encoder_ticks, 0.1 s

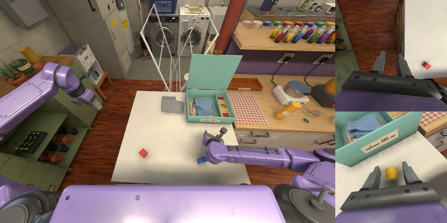R joints 58 69 73 139 -34 104 80, 394 -265 52, 68 -29 -67, -39 -92 0, 60. L joints 87 79 99 110 55 108 -22, 480 373 229, 13 -4 -99, -31 -95 -1, 33. Torso joints 842. Base. Head 0 55. Camera 122 0 687, 57 0 -82, 0 -100 0
2713,2831,2877,3629,1665,3231,2961,60,3042,2951,3175,3301,2678,3274,1798,33,842,0,0,2048,2047,2673

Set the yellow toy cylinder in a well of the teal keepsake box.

2682,2789,2836,3599,1540,3289,2979,57,3042,2951,3175,3300,2678,3274,1798,33,842,0,0,2048,2049,2673
